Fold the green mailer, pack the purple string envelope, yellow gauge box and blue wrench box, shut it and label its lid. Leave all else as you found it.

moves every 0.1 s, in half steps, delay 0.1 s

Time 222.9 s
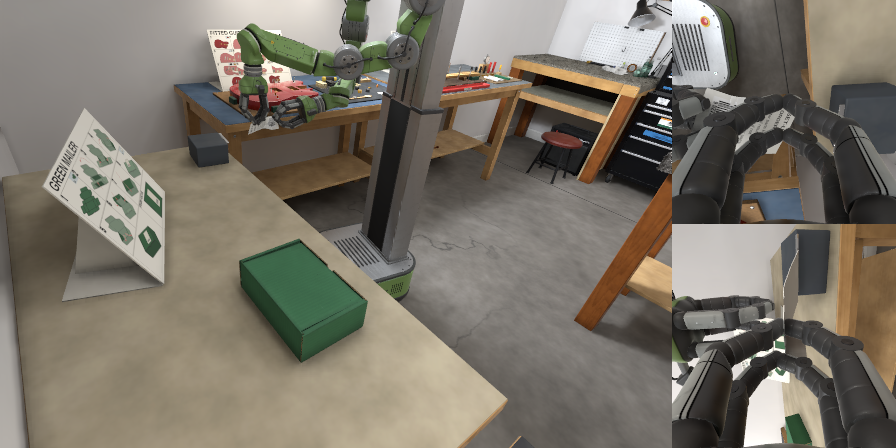C533 R460610585414527457524596512000t519496645i518505645m482499643r482492648e528583687 L441609576500600500411500455000t519505646i518492646m482493646r482506646e518555578

hold
Lr500497499
hold
Li500504498 B501501500
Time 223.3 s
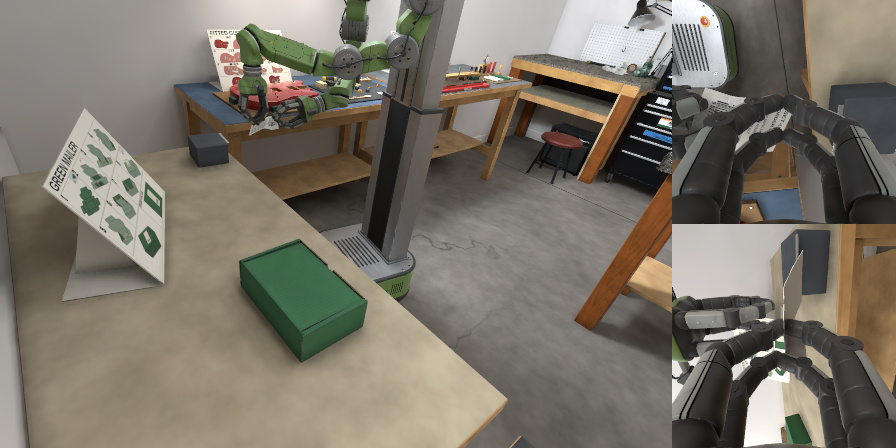C533 R460610585414527457524596512000t519496645i518505645m482499643r482492648e528583687 L441609575500600500411500455000t519505646i518493646m482493646r482506646e517555578

B502506501
B505512502
Lt500497499 B508519504
B511526505
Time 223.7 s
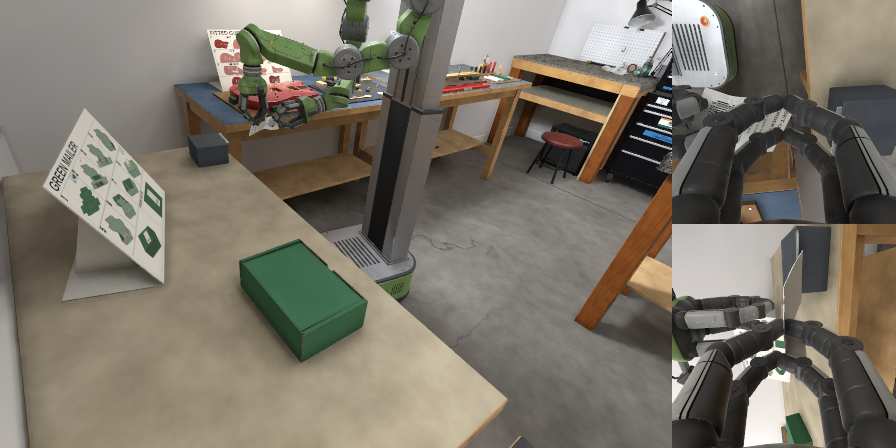C533 R460610583414527456524596512000t519496645i518505645m482499643r482492648e528583685 L441608574500600499411500455000t519505646i518492646m482493646r482506646e518555575

B513533506
B515538507
B517544508
Lt500498498 B519548509
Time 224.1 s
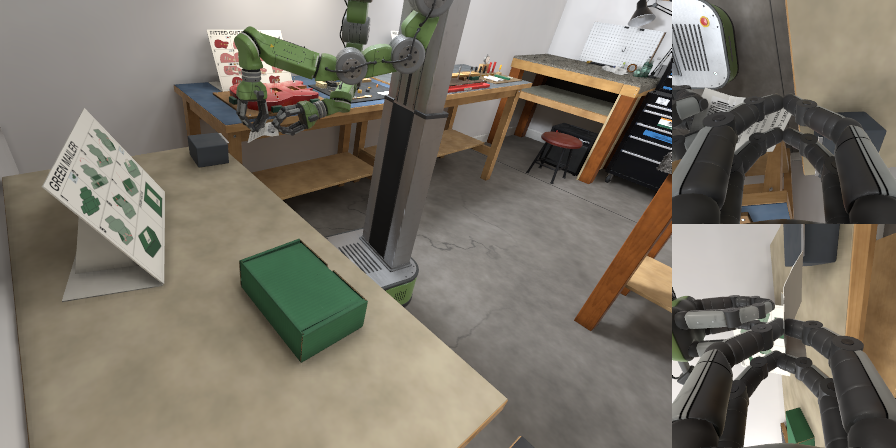C533 R462610566415527455524596513000t519496645i518505645m482499643r482492648e528583670 L443609556500600500411500454000t519505646i518492646m482493646r482506646e520555560

B521553510
Rt500528481i499460468r500547461 B522557511
R503500497 B524561512
Lt500497499 B525564512
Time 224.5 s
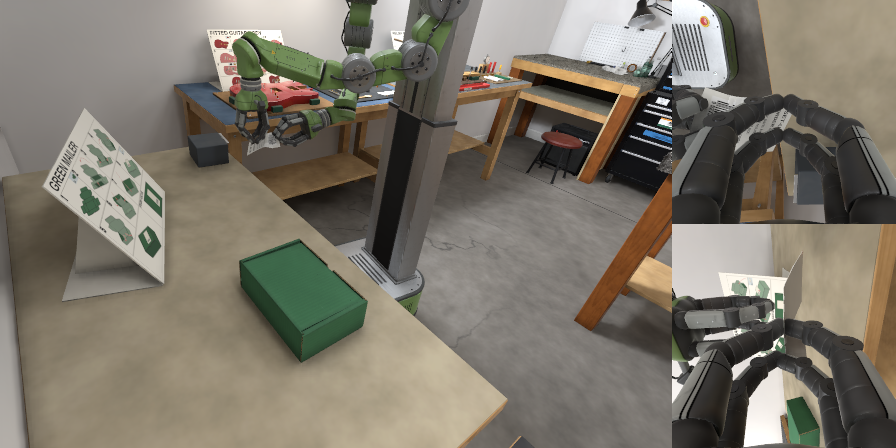C533 R467610537417527452524596513000t519496645i518505645m482499643r482492648e530583638 L448609526500600499413500451000t519506646i518493646m482493646r482506646e526555528

B526567513
B527568513
B527569513
B528570513
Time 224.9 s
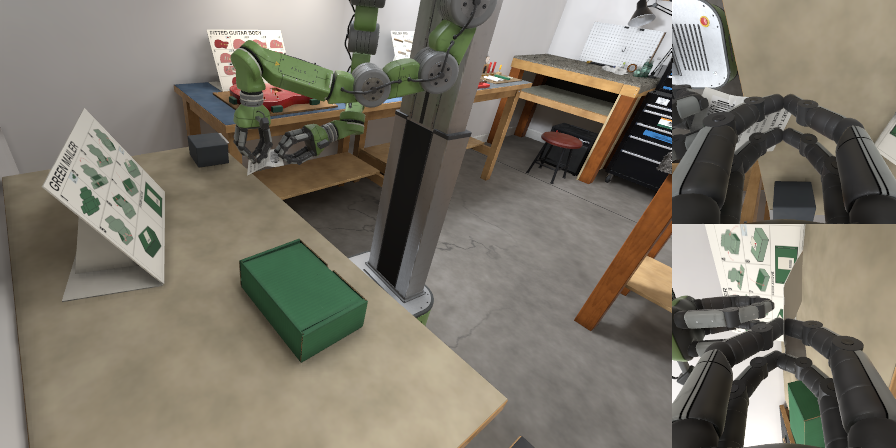C533 R474610502418527449523596514000t519496645i518505645m482499643r482492648e533583606 L455609491500600500415500447000t519506646i518493646m482493646r482506646e533555496

B527569513
Li500503499r500498499 B527568513
B526568513
B526565512
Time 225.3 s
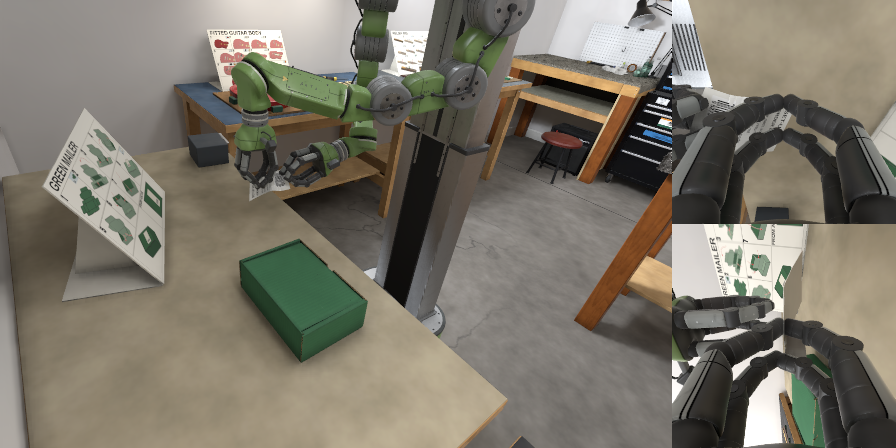C533 R482610468420527446523596515000t519496645i518505645m482499643r482492648e537583574 L464609456500600500417500444000t519506646i518493646m482493646r482506646e541555464

Lt500498499 B525562512
B523558511
B521554510
Lr500497499 B520549509
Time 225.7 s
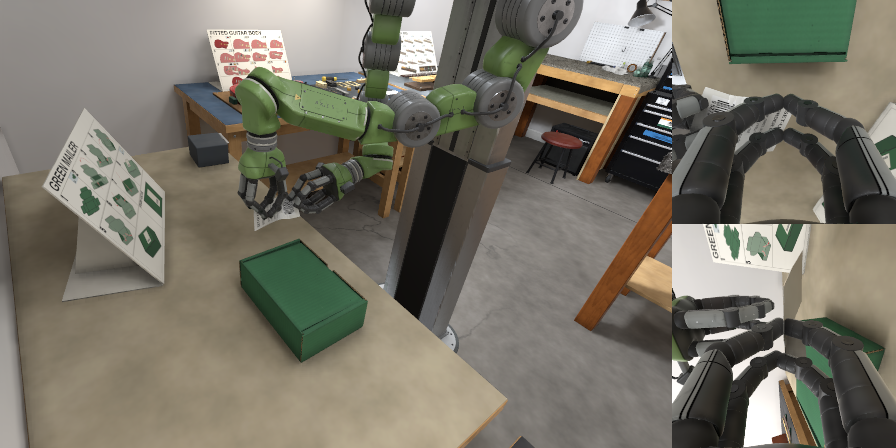C533 R489610440422527444522596516000t519496645i518505645m482499643r482492648e540583553 L472609428500600500419500442000t519506646i518493646m482493646r482506646e547555443

B518545509
Ri499460467 B515539508
B513534506
B511527505
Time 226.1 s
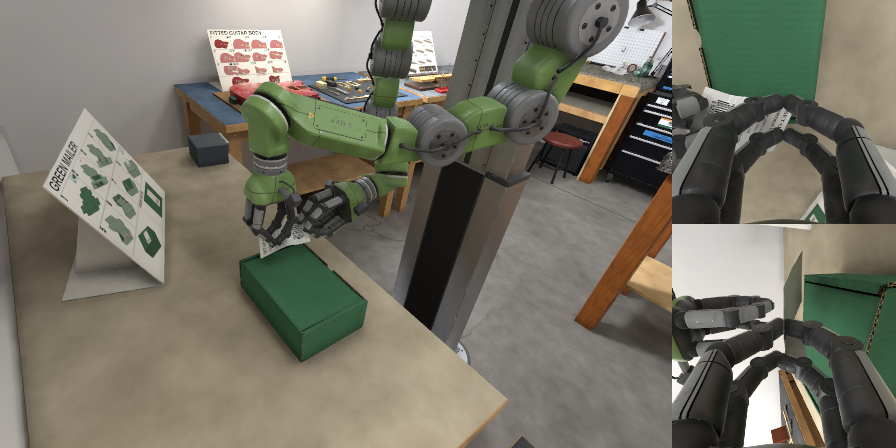C533 R497610416424527441522596517000t519496645i518505645m482499643r482492648e545583528 L480609403500600500420500439000t519506646i518493646m482493646r482506646e555555418

Ri499460467 B509521504
Ri499460467 B506515503
Ri499460467 B503508501
Ri499460467
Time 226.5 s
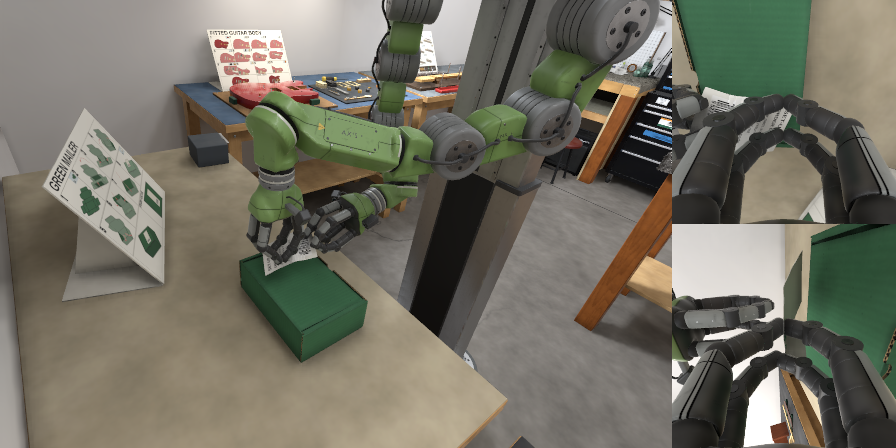C533 R500610406424527441521596517000t519496645i518505645m482499643r482492648e547583520 L483609393500600500421500439000t519506646i518493646m482493646r482506646e558555411

Ri499460467
Ri499460467 Lt500497499
Ri499460467 L502500501
Ri499460467
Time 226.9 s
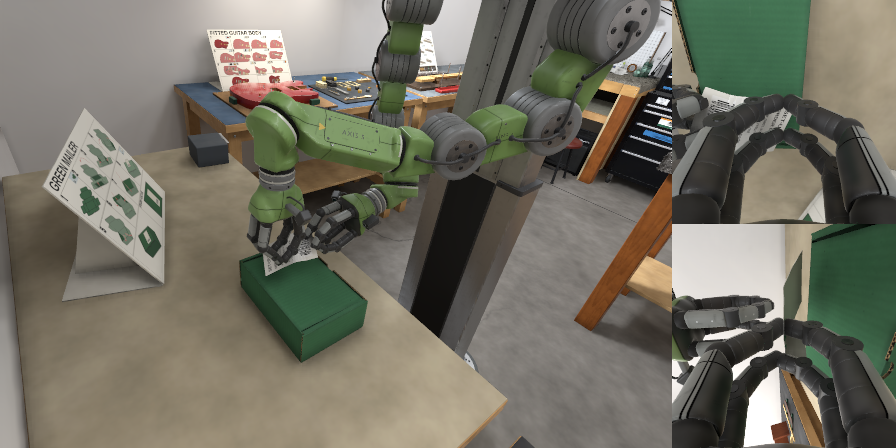C533 R500610407424527440522596517000t519496645i518505645m482499643r482492648e547583520 L483608394500600500421500439000t519506646i518493646m482493646r482506646e558555411

Ri499460467
Ri499460467
Ri499460467
Ri499460467
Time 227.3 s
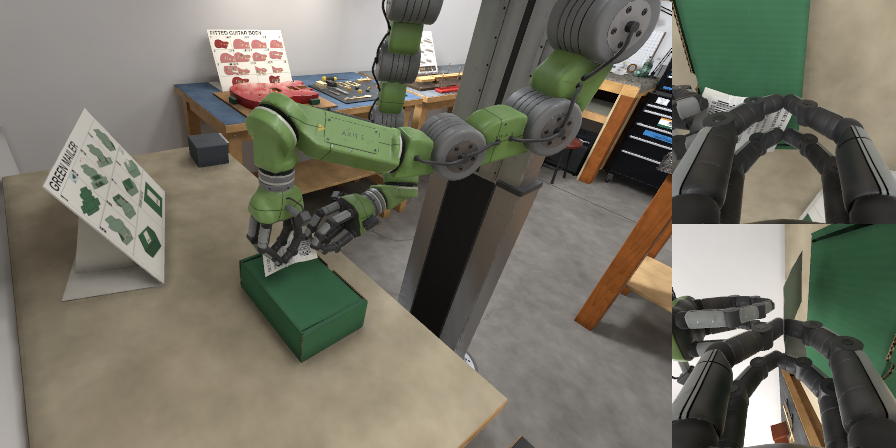C533 R500610406424527441522596517000t519496645i518505645m482499643r482492648e547583520 L483609393500600500421500439000t519505646i518493646m482493646r482506646e558555411

Ri498460467
Ri498460467
Ri498460467 B500499500
R504500495i498460467 L505498497 B500497501
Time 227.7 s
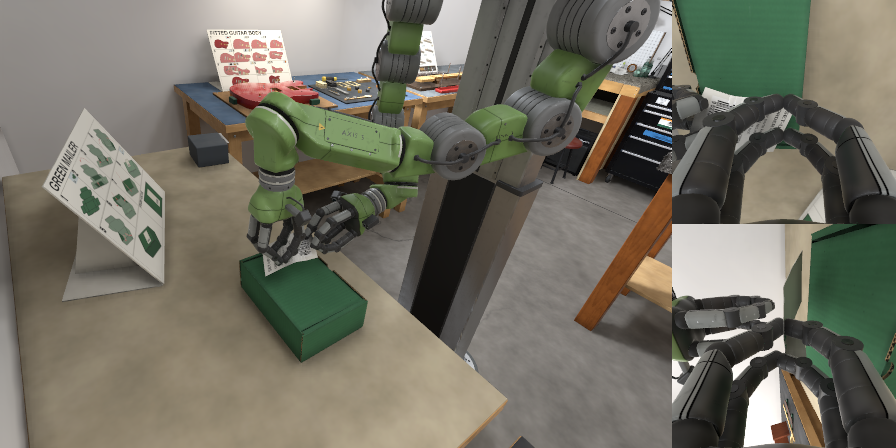C533 R500610407424527440522596517000t519496645i518505645m482499643r482492648e547583520 L483609394500600500421500439000t519505646i518493646m482493646r482506646e558555411

R505498494i498460467 L507498495 B500495502
R507498495500502500500i498460467 L505498494500502500500t500498499 B500494503
R508498494i498460467 L505500494 B499492503
R511500491i498460467 L508500494 B499490504
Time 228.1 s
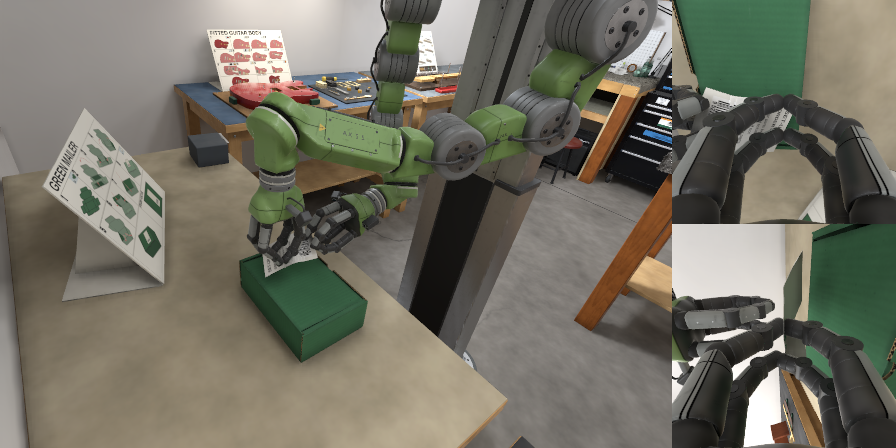C533 R500610406424527441521596517000t519496645i518505645m482499643r482492648e545584520 L483609393500600500421500439000t519505646i518493646m482493646r482506646e558555411

R512498489500502500500i498460467 L511498491500502500500 B500488505
R510498488i498460467 L512498489 B500487506
R510500485500502500500i498460467 L512500486500502500500 B499486506
R513500485500502500500i498460467 L512500486500502500500 B499486506
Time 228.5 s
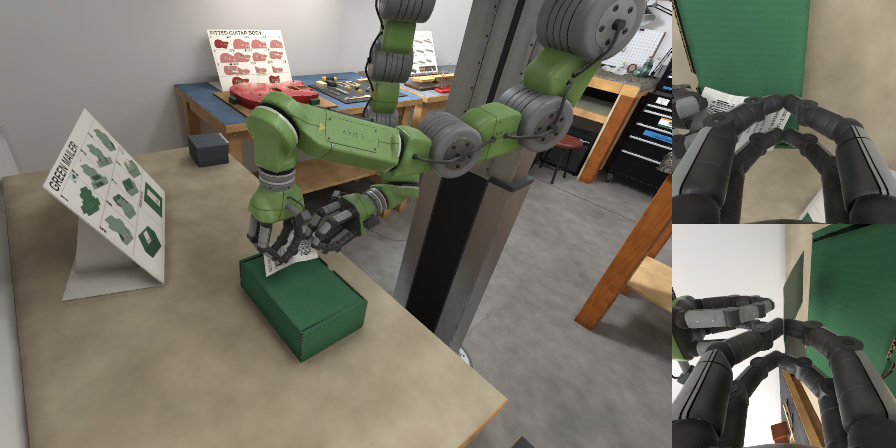C533 R500610406424527440521596517000t519496645i518505645m482499643r482492648e540584520 L483609393500600500421500438000t519506646i518493646m482493646r482506646e557556415

R516498485500502500500i498460467 L512498486500504500500 B500485506
R514498483500502500500i498460467 L513498485 B500484507
R514498483500504500500i498460467 L513498485500502500500 B499483507
R514498483i498460467 L513500485500502500500 B499483507
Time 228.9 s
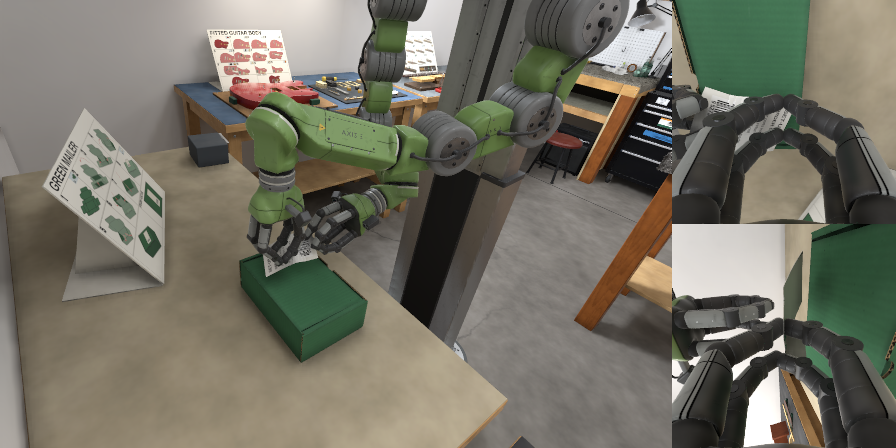C533 R500610406425527440521596517000t519496645i518505645m482499643r482492648e537585520 L483609393500600500421500439000t519506646i518493646m482493646r482506646e556556417

R514500483500502500500i498460467 L513498488 B499483507
R514498483500502500500i498460467 L513498488498504499500 B500484507
R513500485i498460467 L513498485 B500484507
R513498485500502500500i498460467 L513500485500502500500 B499485506
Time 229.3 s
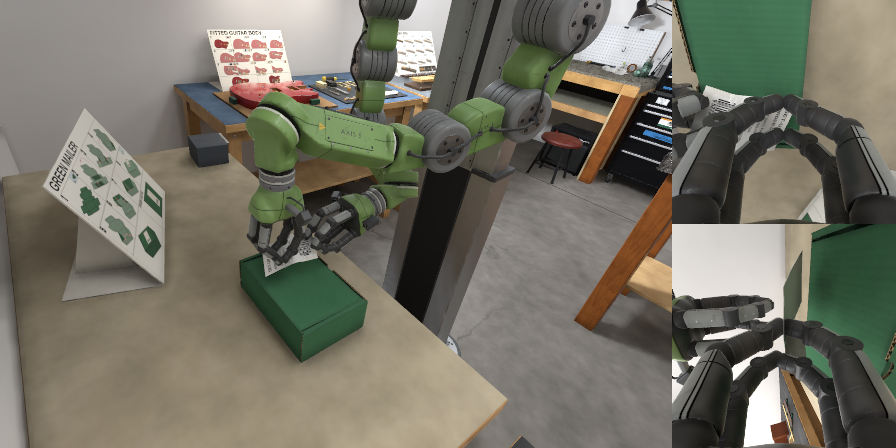C533 R500610407424527440521596517000t519496645i518505645m482499643r482492648e532586519 L483609394500600500421500438000t519506646i518493646m482493646r482506646e554557421

R512500486i498460467 L512500486 B499486506
R513498488500502500500i498460467 L511498491499502502500 B500487505
R512498489i498460467 L511498491r500496499 B500488505
R509498489500502500500i498460467 L508500491500502500500 B499490504
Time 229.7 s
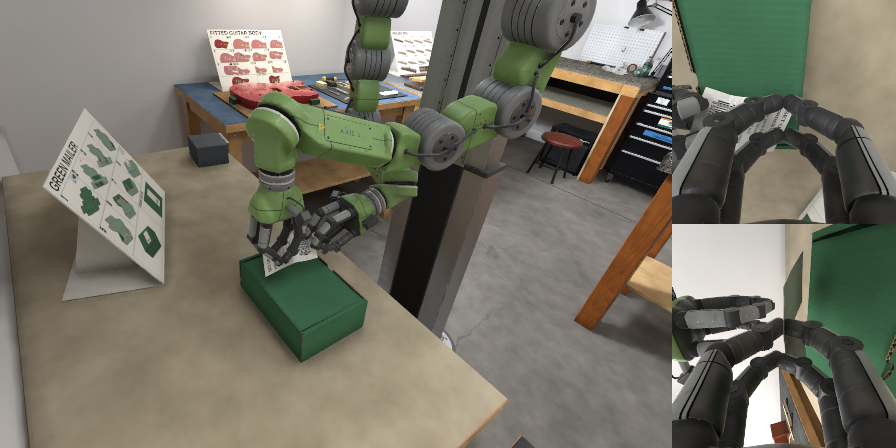C533 R500610407425527440521596517000t519496645i518505645m482499643r482492648e528586519 L483609394500600499421499438000t519506646i518493646m482493646r482506646e553557426

R508498491i498460467 L507500492 B499492504
R508500494500502500500i498460467 L507498495500502500500t500497499 B500494503
R507500495i498460467 L507498495 B500495502
Ri498460467
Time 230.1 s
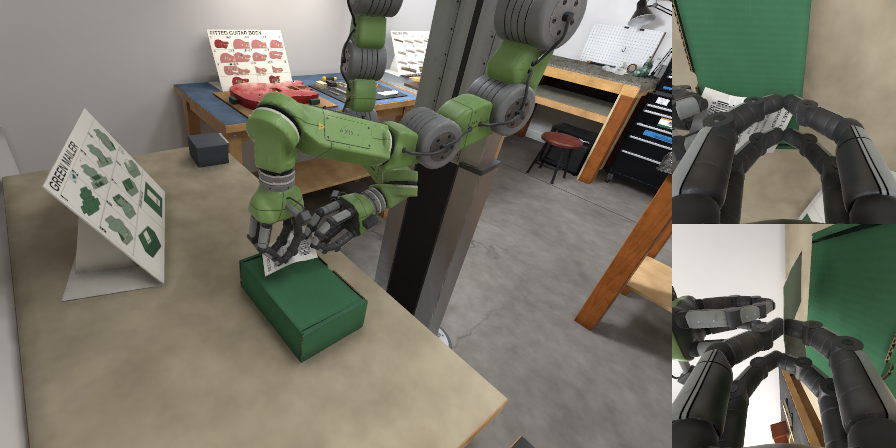C533 R500610407424527440521596517000t519496645i518505645m482499643r482492648e527586518 L483609394500600500421500438000t519505646i518493646m482493646r482506646e552557427

Ri498460467
Ri498460467
R503498500i498460467
Ri498460467
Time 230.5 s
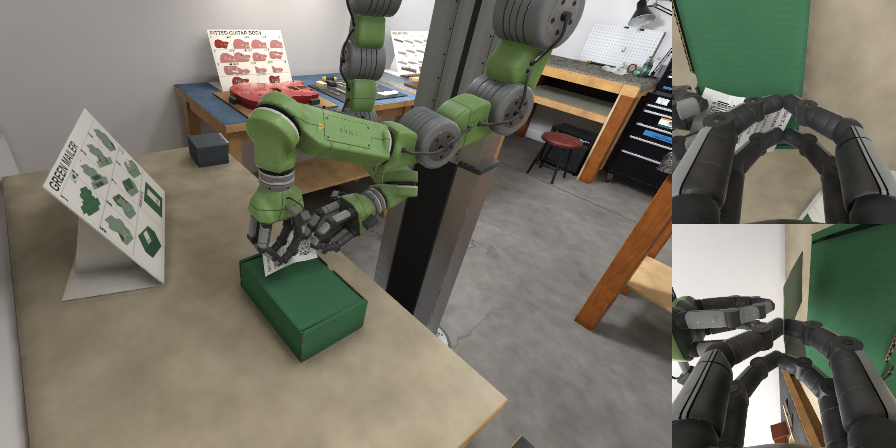C533 R500610407425527440521596517000t519496645i518505645m482499643r482492648e527586518 L483609393500600500421500438000t519505646i518492646m482493646r482506646e552557427

Ri498460467
Ri498460467 Lt500498499
Ri498460467
Ri498460467 Lr500497499
Ri498460467
Ri498460467
Ri498460467
R502498504498494499500i498460467
R503500505497484497500i498460467
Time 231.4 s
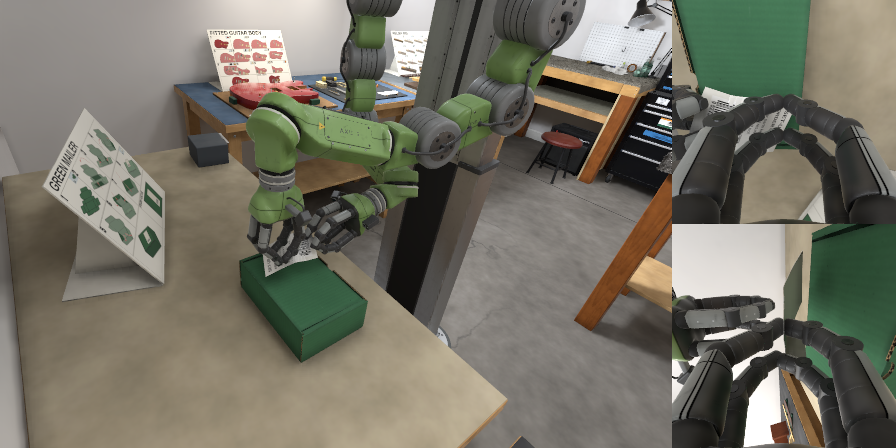C533 R500610406425527440521596517000t519496645i518505645m482499643r482492648e526586519 L483609393500600500421500438000t519506646i518493646m482493646r482506646e552557427

R503500508495478496500i498460467
R502500510494478495500i497460467
R502500510494476495500i497460467
R503500508494476498500i497460466
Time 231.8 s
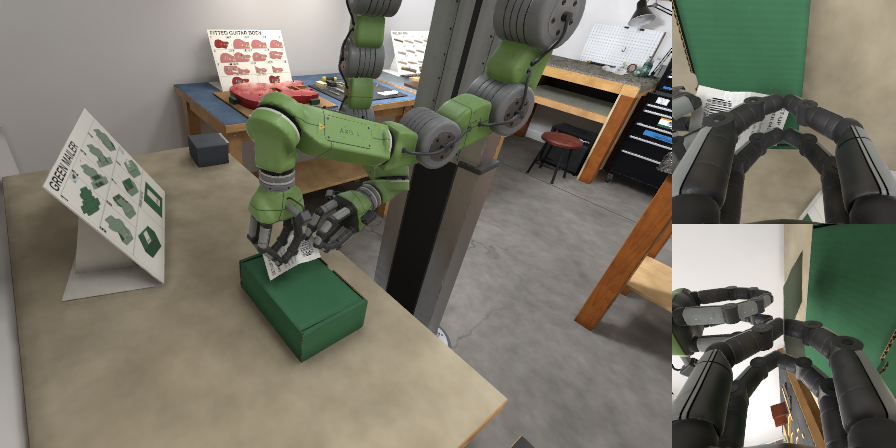C533 R501610407434527430522596517000t519496645i518505645m482499643r482492648e525585526 L483609393500600500421500438000t519506646i518493646m482493646r482506646e552557427

R503500508494476498500i497460466
R503500508494476495500i497460466
R503500508494476495500i497460467
R503500508495476496500t500528481i497460466
